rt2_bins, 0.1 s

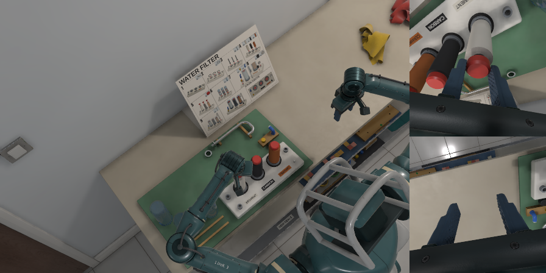R 361 -360 1063, 0 0 -100, 0 100 0, 54. L 452 67 1020, 17 -17 -97, 71 71 0, 33. Base. Camera -39 374 2393, 44 -20 -88, -62 -78 -13

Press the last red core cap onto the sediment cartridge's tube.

0 128 128 128 128 128 128 129 128 128 123 128 128 128 255 128 128 128
